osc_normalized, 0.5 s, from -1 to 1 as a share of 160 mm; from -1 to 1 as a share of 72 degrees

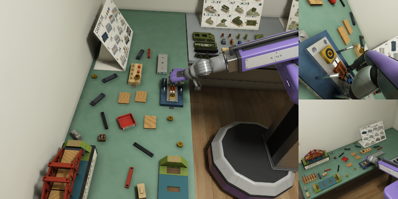R 644 -23 45, 3 -39 -92, 100 0 3, 5, tips 14 35 122, 15 79 123, 7 33 70, -8 28 64, -17 31 57. Base. Camera 746 916 975, 2 -66 -75, -100 -6 2

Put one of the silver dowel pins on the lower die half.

[0.003, 0.003, 0.304, 0.000, 0.000, 0.000, 0.80, -0.001, -0.042, 0.000, 0.000, -0.022, 0.000, 0.000, -0.003, 0.054, 0.004, 0.003, 0.044, -0.006, 0.000, 0.052, 0.000, 0.000, 0.000]
